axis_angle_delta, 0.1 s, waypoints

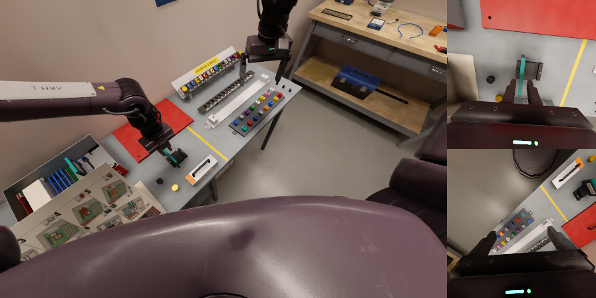R 536 -203 340, 0 0 -100, 0 100 0, 110. L 458 171 111, 0 1 -100, 62 -79 -1, 23. Base. Camera 122 -12 665, 48 -8 -87, -17 -99 0

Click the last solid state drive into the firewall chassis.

right position: 0.0 0.0 0.0
left position: 0.0 0.0 -0.8; rotation: -0.65 -0.50 0.58 0.1
base: 0.0 0.0 0.0
